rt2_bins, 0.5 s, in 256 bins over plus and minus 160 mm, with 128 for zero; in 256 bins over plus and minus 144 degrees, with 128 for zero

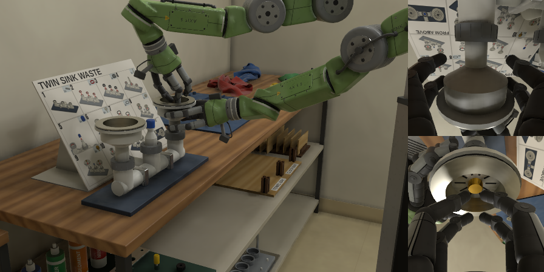R 500 -345 202, -42 -20 -88, 43 -90 0, 12, tips 18 -14 146, 18 14 146, -18 12 145, -18 -12 145. L 505 -334 145, 80 -56 -21, 58 82 0, 82, tips 18 49 147, 18 -49 147, -18 -52 146, -18 52 146. Base. Camera 836 884 492, -30 -90 -31, -95 32 0

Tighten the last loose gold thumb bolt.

0 134 122 131 128 128 169 237 128 131 127 128 124 127 128 125 127 128 131 127 128 128 128 128 128 128 88 128 128 128 128 128 128 128 128 128 128 128 128 128 128 128
